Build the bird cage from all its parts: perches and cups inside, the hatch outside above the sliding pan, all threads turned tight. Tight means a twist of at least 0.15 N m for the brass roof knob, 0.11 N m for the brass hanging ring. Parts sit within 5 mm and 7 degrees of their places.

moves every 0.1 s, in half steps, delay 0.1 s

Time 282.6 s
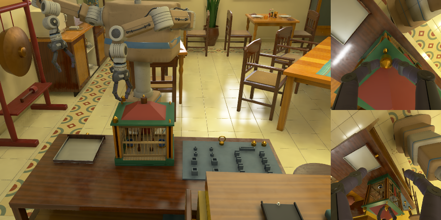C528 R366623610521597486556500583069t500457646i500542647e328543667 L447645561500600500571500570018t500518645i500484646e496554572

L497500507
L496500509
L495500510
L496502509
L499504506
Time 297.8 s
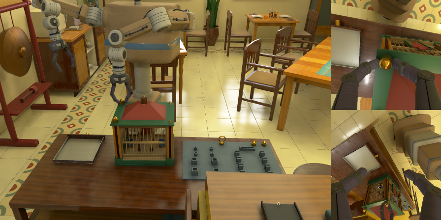C528 R366623610521597486556500583069t500457646i500542647e328544668 L445650563500600500600500505018t500518645i500483646e493555573

L505496504500612500500
L505496504500610500500
L505496504500612500500e493496504
L506496501500612500500e496504500
L506498501500610500500e496506500
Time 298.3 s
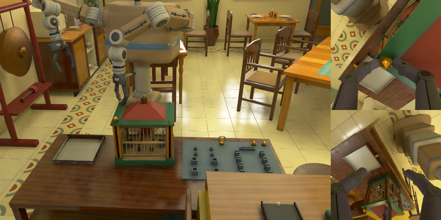C528 R366623610521597486556500583069t500457646i500542647e328543668 L445650564500600500555500416018t500518645i500483646e492551575

L506496501500612500500e495500503
L506496501500612500500e497500502
L506498501500612500500e498502501
L506496501500610500500e500502500
L506496501500612500500e496506500
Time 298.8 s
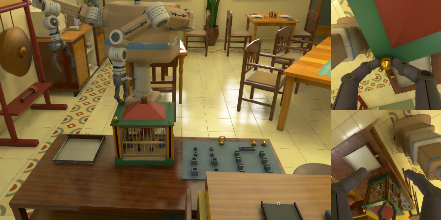C528 R366623610521597486556500583069t500457646i500542647e328543668 L445650564500600500456500410018t500518645i500483646e492551575

L504498500500612500500e496506500
L504496500500614500500e497502502
L503496501500612500500e495500503
L503498501500614500500e495500503
L503498501501612502500e497500502
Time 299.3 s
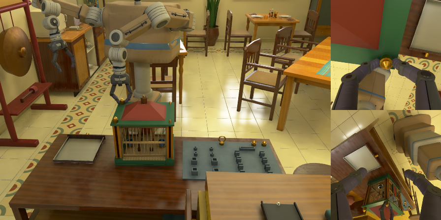C528 R366623610521597486556500583069t500457646i500542647e328543668 L445650563501600500400501493018t500518645i500483646e492551575

L503496501501614502500e498502501
L504496502500612500500e497502502
L504498502500606500500t500492498i500512496e492506503
L501498502500590500500t500497499i500504499
L502496503500564500500t500501500i500499500
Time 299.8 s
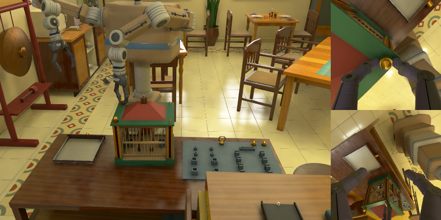C528 R366623610521597486556500583069t500457646i500542647e328543668 L445650563501600500443500582018t500518646i500483646e492551575

L504496502498534501500t500503500i500497500
L504498502501508502500t500505500i500495500
L503498501500478500500t500506500i500493500
L503498501500452500500t500504500i500495500
L504496502500422500500
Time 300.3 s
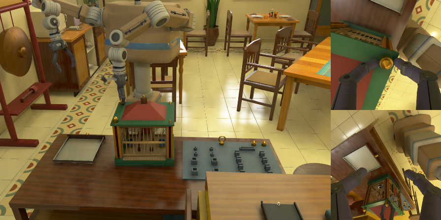C528 R366623610521597486556500583069t500457646i500542647e328543668 L445650563500600500463500593029t500524646i500478647e491550576

L504498502500402500500
L504498502500392500500
L504498502500388500500
L504498502499390498500
L502498503499390498500
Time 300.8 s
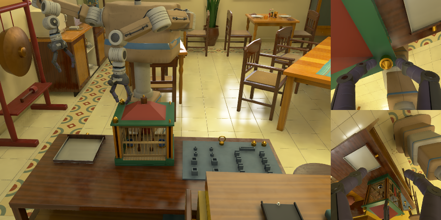C528 R366623610521597486556500583069t500457646i500542647e328543668 L445650563500600501405500530034t500526646i500475647e494555573

L502498503500390500500
L505498504498390501500e497516499
L506498501499388498500e497500502
L504496502500388500500
L502496503500388500500e497500502
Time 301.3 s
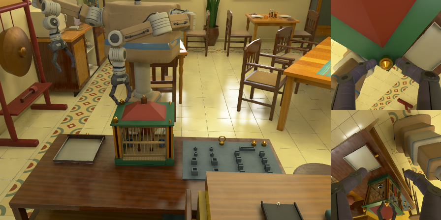C528 R366623610521597486556500583069t500457646i500542647e328543668 L445650563500600500425500434034t500526646i500475647e494560572

L504498502500386500500e493496504
L504498502500388500500
L504498502500388500500e497500502
L504498502500390500500e493494504
L504496502500388500500
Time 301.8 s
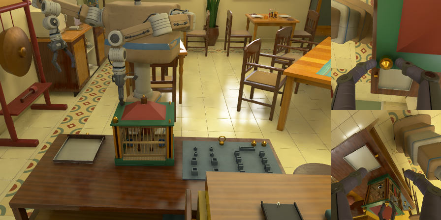C528 R366623610521597486556500583069t500457646i500542647e328544668 L445650563500600500519500402034t500526646i500475647e494560572

L504496502500386500500e494506502
L504498502500388500500e493496504
L502498503500390500500e493498504
L505498504500386500500e495502503
L504496502500386500500e495498503
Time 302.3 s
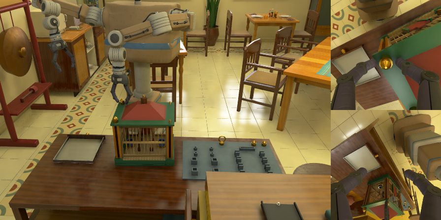C528 R366623610521597486556500583069t500457646i500542647e328543668 L445650563500600500594500466034t500526646i500475647e494560572

L504498502500390500500
L504498502500388500500e498502501
L506498501500394500500t500495500i500505500
L504496502500410500500
L504498502500436500500i500505500
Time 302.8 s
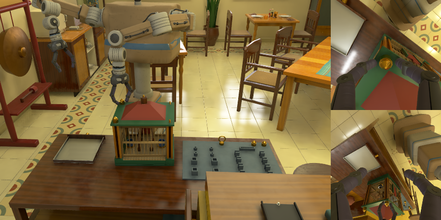C528 R366623610521597486556500583069t500457646i500542647e328544668 L445650563500600500577500563032t500525646i500476647e494560572

L504498502500466500500t500496500i500505500
L504498502500488500500t500496500i500505500
Lt500496500i500502500
Lt500499500i500503499
L504498502498504501500t500494498i500511496
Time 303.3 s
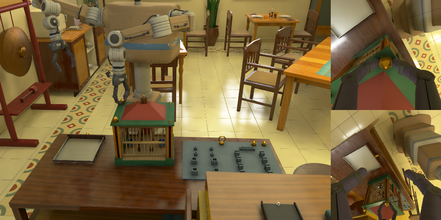C528 R366623610521597486556500583069t500457646i500542647e328544668 L445650563500600501554499584020t500519646i500482647e495562571

L504498502498522501500t500486494i500523490
L504498502500546500500t500478489i500533482e492488505
L504496502500572500500t500477488i500534481
L503496505500588500500t500476489i500534481
L505496504500594500500t500477489
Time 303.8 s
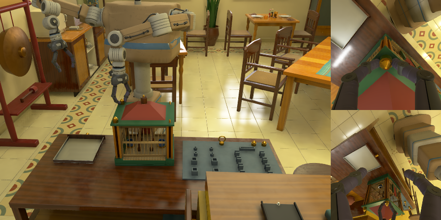C528 R366623610521597486556500583069t500457646i500542647e328543668 L445650563500600500578500562017t500517645i500484646e494560572

L504496502500596500500e492474510
L504496502500598500500i500535481
L504496502500598500500
L504496502500596500500
L506496501500598500500
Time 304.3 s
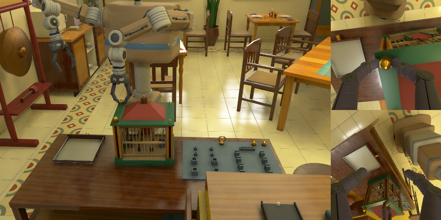C528 R366623610521597486556500583069t500457646i500542647e328543668 L445650563500600500597500477016t500517645i500484646e493554573

L506496501500596500500
L505494504500596500500
L504494502500598500500e495498503
L504496502500598500500e497508499
L506496501500598500500
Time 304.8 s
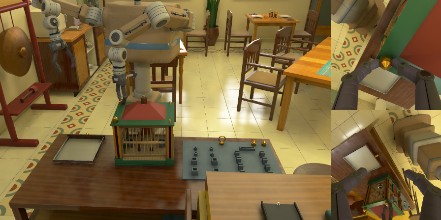C528 R366623610521597486556500583069t500457646i500542647e328543668 L445650563500600500542500409016t500517645i500484646e492551575

L506496501500598500500e497502502
L506496501500598500500e499508498
L506496501500594500500
L506496501500568500500
L506496501498546501500e497504499
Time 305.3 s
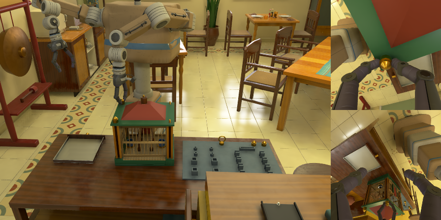C528 R366623610521597486556500583069t500457646i500542647e328543668 L445650563500600501455501411016t500517645i500484646e492551575

L506496501498534501500
L506496501500530500500
L506496501500532500500
L506496501500530500500
L506496501500522500500e496508500
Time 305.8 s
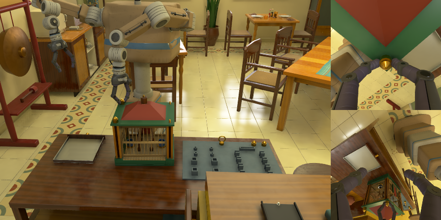C528 R366623610521597486556500583069t500457646i500542647e328543667 L445650563500600500427500432016t500517645i500484646e492550575

L506496501500514500500
L506496501500510500500
L506496501500510500500
L506496501500510500500e497508499
L506496501498510501500
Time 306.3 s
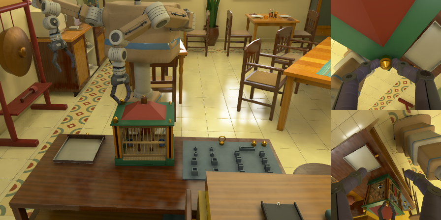C528 R366623610521597486556500583069t500457646i500542647e328543667 L445650563500600501418501443016t500517645i500484646e492551575

L506496501498510501500
L506496501499510498500
L506496501499510498500
L504496500500510500500
L504496500500510500500
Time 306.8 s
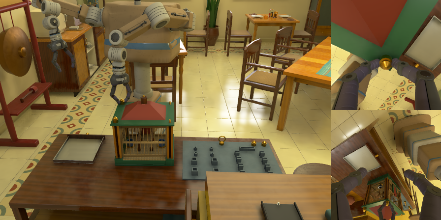C528 R366623610521597486556500583069t500457646i500542647e328543667 L445650563500600500413500452016t500517645i500484646e492551575

L506496501500512500500
L506496501500518500500
L506496501500526500500e498502501
L506496501498530501500
L506496501498530501500e497506499
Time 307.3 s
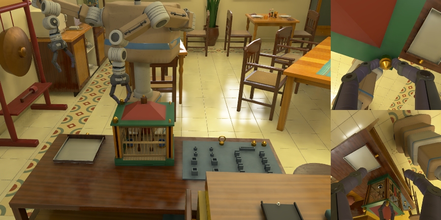C528 R366623610521597486556500583069t500457646i500542647e328543667 L445650563500600501406501466016t500517645i500484646e492551575

L506496501500522500500
L504496500500514500500
L504496500500512500500
L506496501500510500500
L506496501500510500500
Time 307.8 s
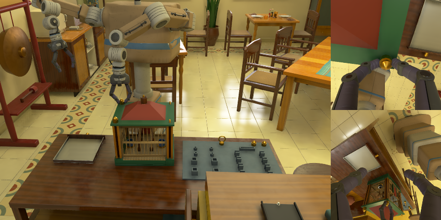C528 R366623610521597486556500583069t500457646i500542647e328543667 L445650563500600500401500484016t500517645i500484646e492551575

L506496501500510500500
L506496501500510500500e497508499
L506496501498510501500e499508498
L506496501498510501500
L506496501500510500500
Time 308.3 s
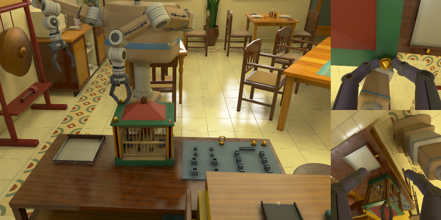C528 R366623610521597486556500583069t500457646i500542647e328543667 L445650563500600500400500493017t500517645i500484646e492551575

L504496500500512500500
L504496500500512500500
L506496501499510498500
L506496501499510498500
L504498502501498502500
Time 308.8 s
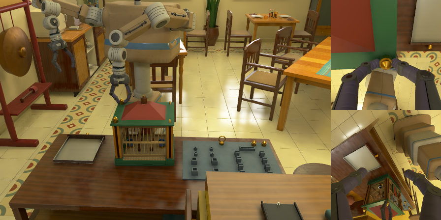C528 R366623610521597486556500583069t500457646i500542647e328543667 L445650563500600500400500503017t500517645i500484646e492551575

hold
hold
hold
hold
L504496502499506498500
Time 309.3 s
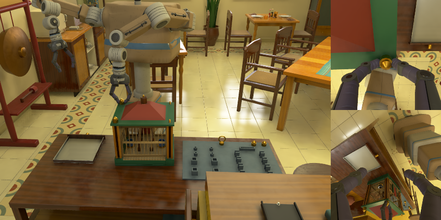C528 R366623610521597486556500583069t500457646i500542647e328543667 L445650563500600501400500502016t500517645i500484646e492551575

L504496502500512500500
L506496501498516501500
L506496501498516501500
L504496502500510500500
hold
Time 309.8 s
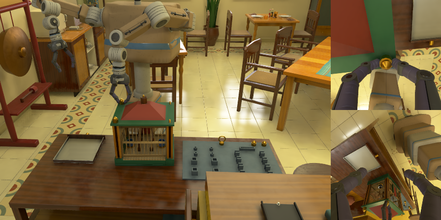C528 R366623610521597486556500583069t500457646i500542647e328543668 L445650563500600500401500512017t500517645i500484646e492550575

hold
Lt500482492i500526488
Lt500494498i500510497
Lt500501500i500499500
Lt500503500i500497500
Lt500504500i500495500
Lt500507500i500492500
Lt500506500i500494500
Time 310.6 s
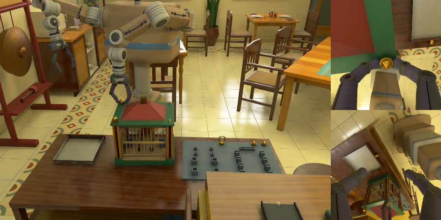C528 R366623610521597486556500583069t500457646i500542647e328543668 L445650563500600501401500512024t500521646i500481647e492550575

L503498501t500503500
hold
L504498502
L504498502500496500500
L504496502500478500500
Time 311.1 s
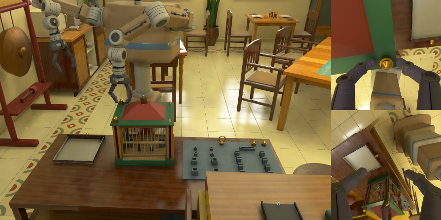C528 R366623610521597486556500583069t500457646i500542647e328543668 L445650563500600501401500513035t500526646i500475647e491550575

L504496502500452500500
L504496502500424500500
L504496502500400500500
L504496502500392500500
L504494502499390498500
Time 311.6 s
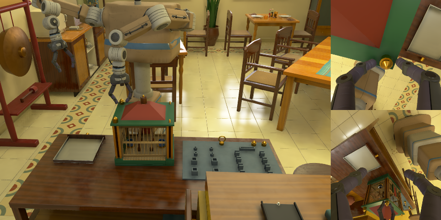C528 R366623610521597486556500583069t500457646i500542647e328543668 L445650563500600501409500459035t500526646i500475647e493554574

L504494502499388498500
L504496502500390500500
L504496502500388500500e499514498
L504494502500394500500e493496504
L504494502500412500500
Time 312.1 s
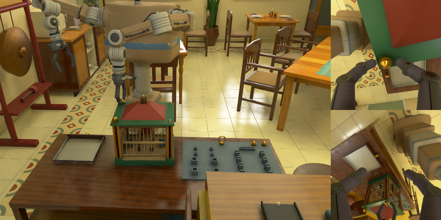C528 R366623610521597486556500583069t500457646i500542647e328543668 L445649563500600500489500401035t500526646i500475647e495559572

L504496502500434500500
L504498502502464499500
L504498502
hold
hold
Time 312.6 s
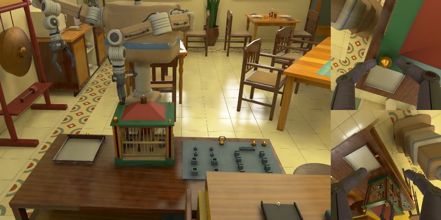C528 R366623610521597486556500583069t500457646i500542647e328543668 L445649563500600501538501407035t500526646i500475647e494560572

L507470503498494501500e500470504
L515444502498484501500e510444505
L553450502500476500500e547448489
L593470501500474500500e585468473
L615480499500472500500e604482470
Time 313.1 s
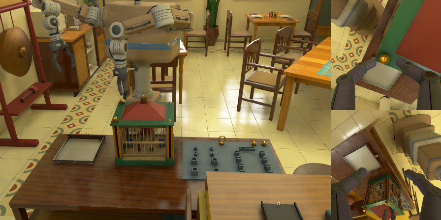C528 R366623610521597486556500583069t500457646i500542647e328543668 L449641563500600500547500412035t500526646i500475647e500551571

L616488496502472499500e602490478
L614490494502472499500e598480490
L612494494502472499500e598482498
L612496491502472499500e601494503
L615500484502470499500e602504509
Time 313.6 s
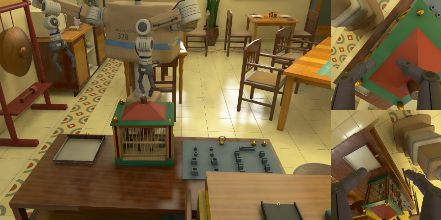C528 R366623610521597486556500583069t500457646i500542647e328543668 L479638562499600500568500427035t500526646i500475647e528546566

L614502483502472499500
L611502482499472498500
L611508485499472498500
L610512490499472498500
L610520499499470498500
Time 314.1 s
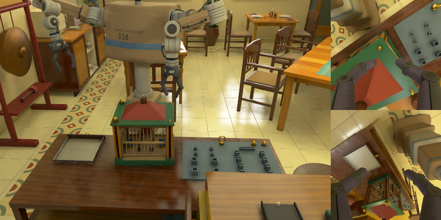C528 R366623610521597486556500583069t500457646i500542647e328544668 L509639557499600500585501448035t500526646i500475647e557549571

L604530508502472499500e575528540
L601542517500472500500e574538546
L595548523499472498500e568546547
L595554530499470498500
L593554531499470498500
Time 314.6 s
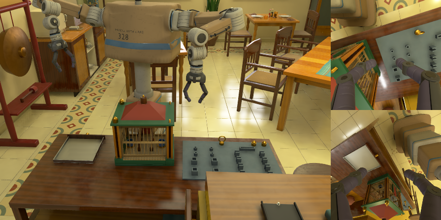C528 R366622610521597486556500583069t500457646i500542647e328543668 L537649559499600500596501473035t500526646i500475647e579559584

L587554530499472498500
L590556531499472498500
L589552529499472498500
L593554531499472498500
L590554531499474498500
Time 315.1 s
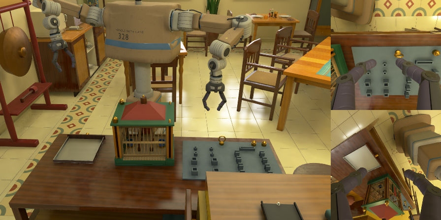C528 R366622610521597486556500583069t500457646i500542647e328543668 L562665567500600500600500500035t500526646i500475647e593570602

L591554532499472498500
L590554531499472498500e514504534
L589556529497472499500i500499500e509496514
L578562522497472499500
L566568515499472498500
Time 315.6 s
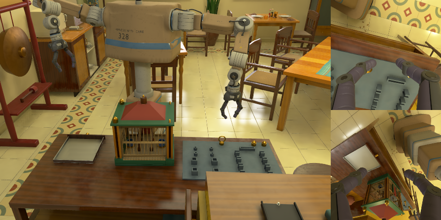C528 R366622610521597486556500583069t500457646i500542647e328543667 L587681575500600500597500525035t500526646i500475647e598573613

L544560506499480498500e483518461
L525546503497486499500e484524470
L508522502497492499500e490516488
L499504503e496506498
hold
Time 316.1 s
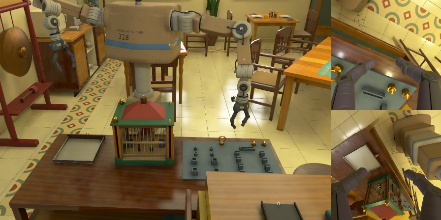C528 R367622610521597486556500583069t500457646i500542647e328544667 L598695577500600500591500541036t500526646i500474647e595576606

hold
L498496501
hold
hold
L497496502
L495496503
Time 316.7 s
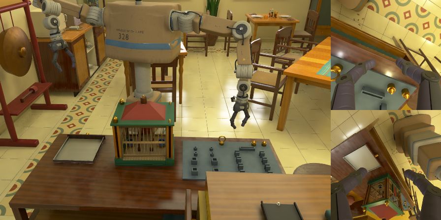C528 R367622610521597486556500583069t500457646i500542647e328543667 L598695577501600499591500542036t500526646i500474647e595577606

L495496503
hold
hold
hold
B498505496
B495514489
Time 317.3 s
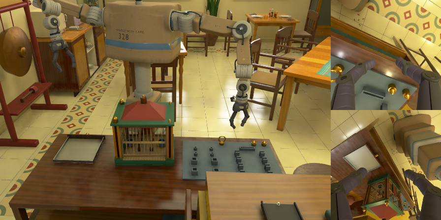C528 R366622610521597486556500583069t500457646i500542647e328543667 L597695577501600499591500542036t500526646i500474647e595576606

B492526480
B490535473
B488541468
B488543467
B488541468
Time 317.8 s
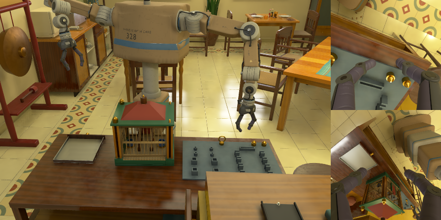C528 R378622617520597485562500578069t500457646i500542647e344543677 L605695566501600499594500534036t500526646i500474647e605577595

B489536472
B492527479
B495516488
hold
L496494505500500500500
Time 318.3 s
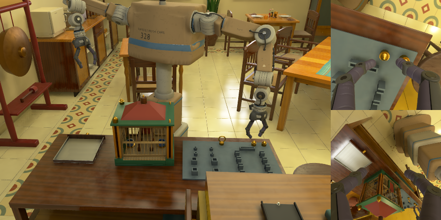C528 R392622624518597483569500572069t500457646i500542647e363544687 L613695552500600499597500526036t500526646i500474647e616576581

L498496504
hold
hold
hold
hold
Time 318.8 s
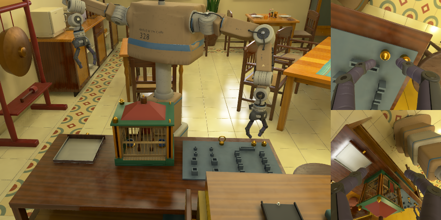C528 R391623624518597483569500572069t500457646i500542647e363543687 L613695552500600499597500526036t500526646i500474647e616577581

hold
hold
L497512499
L498528497
L498532497
